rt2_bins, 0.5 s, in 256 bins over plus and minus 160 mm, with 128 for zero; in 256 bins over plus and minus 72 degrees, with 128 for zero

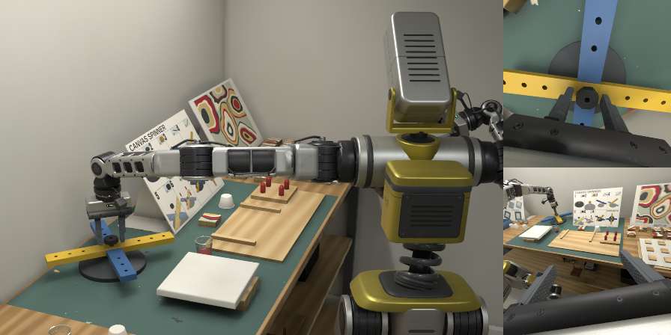R 465 -140 275, 0 94 -34, 99 4 11, 110. L 148 760 82, 0 0 -100, -33 94 0, 47. Base. Camera -1421 424 877, 94 -2 -35, -2 -100 1

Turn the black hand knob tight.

0 128 128 128 128 128 128 0 128 128 128 128 128 137 238 128 128 128
